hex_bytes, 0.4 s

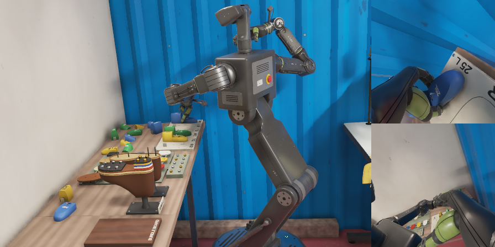R 289 209 2110, -47 40 -79, -88 -8 48, 96, tips 15 -12 123, 21 106 124, 4 106 125, -13 107 122, -28 104 102. L -72 669 2343, -43 90 10, -23 0 -97, 45, tips 13 -16 124, 23 -77 126, 7 -75 125, -10 -43 56, -22 -42 51. Base. Camera 694, -3 29 96, 100 9 0

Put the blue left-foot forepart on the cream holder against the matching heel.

8077ED804800800800000800800800800800800800800800800800800800800800841807866800800800AFB8158067F4800800800800800800800800800800800800800800800
